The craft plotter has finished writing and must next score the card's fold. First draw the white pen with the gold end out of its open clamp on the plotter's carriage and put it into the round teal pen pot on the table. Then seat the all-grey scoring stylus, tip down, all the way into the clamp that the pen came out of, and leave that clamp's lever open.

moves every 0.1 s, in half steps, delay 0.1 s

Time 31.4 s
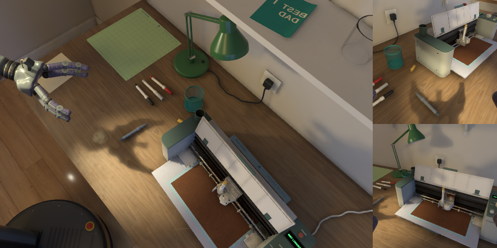C564 R480681224543523587590497456151t522413676i522587676m478587676r478413676e369731152 L411706374592536485485498401151t522588676i522412676m478412676r478588676e294720302

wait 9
L504500500t500499500i500501500m500501500r500499500
L525502495t500491500i500509500m500509500r500491500
L549502489501498502500t500488500i500512500m500512500r500488500
L575504484501496506500t500489500i500511500m500511500r500489500
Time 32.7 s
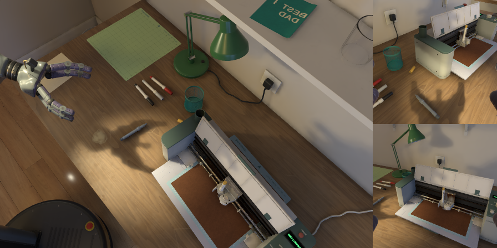C564 R480681224543523587590497456151t522413676i522587676m478587676r478413676e369731152 L415706373592536485485498401144t522582676i522418676m478418676r478582676e294720304

L593506478501494506500t500493500i500511500m500511500r500489500
L600506475503492505500t500495500i500511500m500511500r500489500
L599506473504492507500t500495500i500511500m500511500r500489500
L600506470505492509500t500494500i500511500m500511500r500489500e536520574
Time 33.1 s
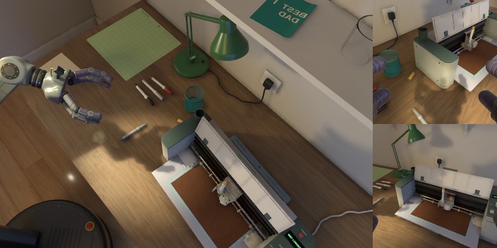C564 R480681224543523587590497456151t522413676i522587676m478587676r478413676e369731152 L435708368591541490489499401119t522571676i522433676m478433676r478567676e298724314

L599508468503490510500t500493500i500511500m500511500r500489500e549522576
L597508465503490510500t500492500i500511500m500511500r500489500e559522577
L597510460504490511500t500491500i500512500m500512500r500488500e571522575
L595510457502488512500t500491500i500512497m500512497r500488497e587522571
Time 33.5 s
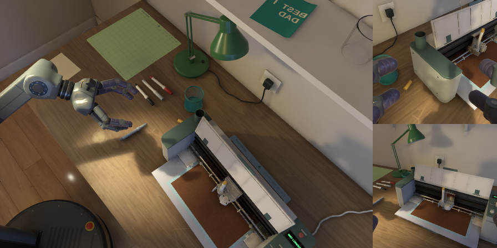C564 R480681224543523587590497456151t522413676i522587676m478587676r478413676e369731152 L457710361588547497496501400096t522562676i522446676m478446676r478554676e308728331

L593510453502486512500t500491500i500512491m500512491r500488491e599522564
L591512450505486513500t500491500i500512484m500512484r500488484e612520555
L589514446504484516500t500491499i500512483m500512483r500489483e622516543
L588514440504482516500t500489491i500510489m500510489r500490489e628508537
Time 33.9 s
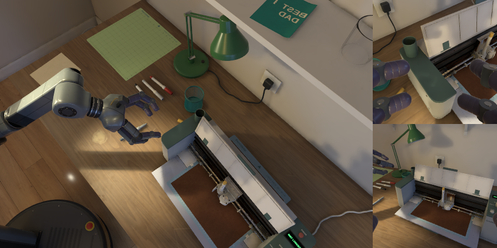C564 R480681224543523587590497456151t522413676i522587676m478587676r478413676e369731152 L478713351583556507506504400067t522550676i522464664m478464664r478536664e330733345

L584514438504482516500t500488485i500503495m500503495r500497495e628486558
L576514440503484514500t500488482i500503499m500503499r500497499e622464572
L568514442502484512500t500489488i500503500m500503500r500497500e616456562
L560514444501486511500t500492495i500501500m500501500r500499500e610448551
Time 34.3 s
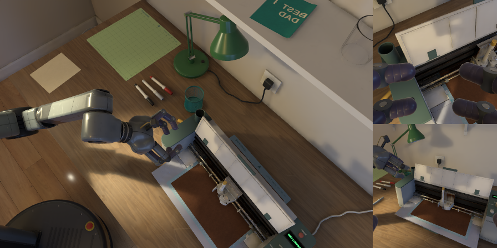C564 R481681224543523587590497456151t522413676i522587676m478587676r478413676e369731152 L496717337574564520519508402044t522534659i522470656m478470656r478530656e358731357

L551514447500488509500t500500505i500508497m500508497r500492497e600436550
L546514452499488507500t500506503i500501500m500501500r500499500e594432542
L546514452498488505500t500501498e591436525
L548518446498488505500t500497496e590440510
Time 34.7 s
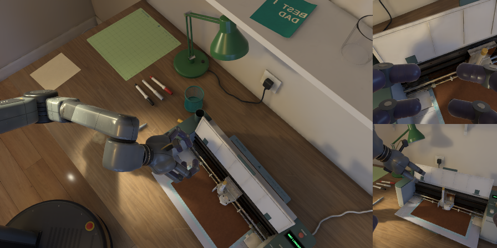C564 R480681224543523587590497456151t522413676i522587676m478587676r478413676e369731152 L507720326568568528529511405039t522533660i522475655m478475655r478526655e381718367

L549520443499490503500e588444497
L552522437496492497500t500497499e580444492
L556526432494492489500e574442489
L552526446492494482500t500498500e554444498
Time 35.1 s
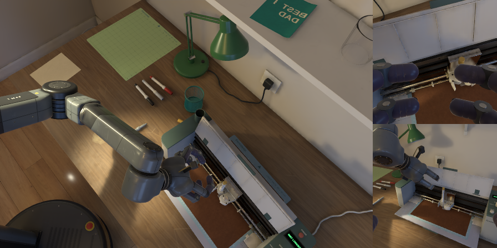C564 R481681224543523587590497456151t522413676i522587676m478587676r478413676e369731152 L518725313565568534537510408037t522529656i522473656m478473656r478527656e401705366

L544528464490500478500e532446512
L531524485491502484500e515460515
L519516501e506476511
L509508504
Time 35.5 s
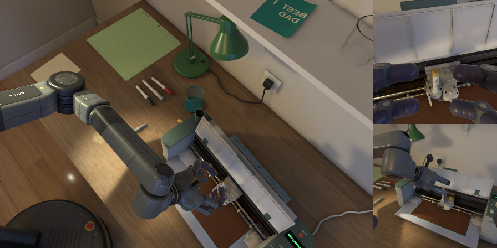C564 R480681224543523587590497456151t522413676i522587676m478587676r478413676e369731152 L527730307572561532540501408035t522527656i522473656m478473656r478527656e410694366

hold
hold
L499500498
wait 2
L515510506t500495500i500505500m500505500r500495500e507488501
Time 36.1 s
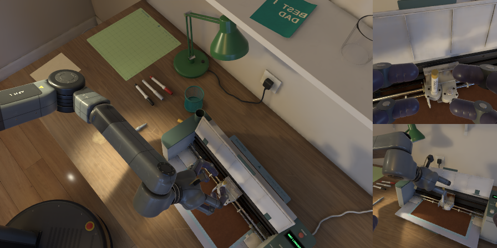C564 R480681224543523587590497456151t522413676i522587676m478587676r478413676e369731152 L528731307573561531539500408035t522527656i522473656m478473656r478527656e410693367

L529520511e513480499
L538524515t500496500r500495500
L541528516t500500499i500502499m500502499r500498499
L536526516t500496497i500508496m500508496r500493496
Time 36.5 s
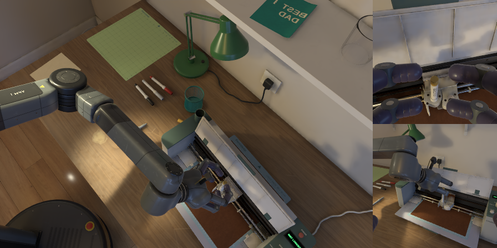C564 R480681224543523587590497456151t522413676i522587676m478587676r478413676e369731152 L533734309573561531539500408027t522523656i522477656m478477656r478523656e412691366

L530522513t500501500i500501500m500501500r500498500
L524518510t500498499i500506498m500506498r500494498
L517514506t500501501i500497502m500497502r500503502e508490498
L508506502t500500501
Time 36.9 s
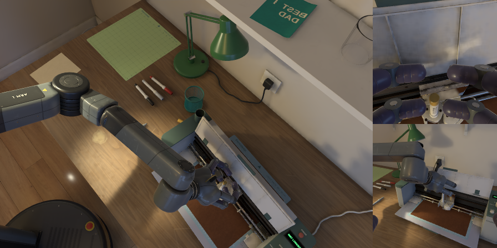C564 R480681224543523587590497456151t522413676i522587676m478587676r478413676e369731152 L540740312573561532540500408021t522522655i522481654m478481654r478519654e414692363

L501500502i500496502m500496502
hold
hold
L500500500t500495500i500504500m500504500r500496500
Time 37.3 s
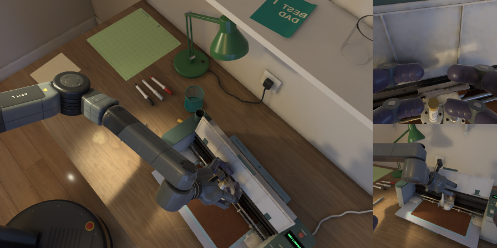C564 R480681224543523587590497456151t522413676i522587676m478587676r478413676e369731152 L542741312573561531539500408023t522522656i522479656m478479656r478521655e415691363

Lt500494500i500505500m500505500
Lt500494500i500505500m500505500r500495500
Li500505500m500505500r500496500
Lt500497500i500505500m500505500r500496500
